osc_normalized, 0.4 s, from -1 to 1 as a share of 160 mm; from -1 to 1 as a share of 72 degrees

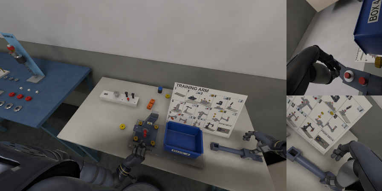R 518 -421 151, -1 0 -100, 98 19 -1, 47, tips 15 16 125, 24 78 125, 6 78 125, -10 40 66, -21 39 60. L 354 113 120, 99 7 7, 0 71 -70, 0, tips 16 -43 124, 24 -52 125, 6 -51 125, -10 -41 60, -22 -40 54. Base. Head 19 48. Camera 124 26 790, 63 22 -75, 33 -94 0

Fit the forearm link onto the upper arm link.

[0.051, -0.080, -0.338, 0.003, -0.001, -0.060, 0.02, 0.000, 0.000, 0.000, 0.000, 0.000, 0.000, 0.000, 0.000, 0.000, 0.000, 0.000, 0.000, 0.000, 0.000, 0.000, 0.000, 0.000, 0.000, 0.000, 0.000, 0.000, 1.00, 0.000, 0.000, 0.000, 0.000, 0.000, 0.000, 0.000, 0.000, 0.000, 0.000, 0.000, 0.000, 0.000, 0.000, 0.000, 0.000, 0.000, 0.000, 0.000, 0.000]
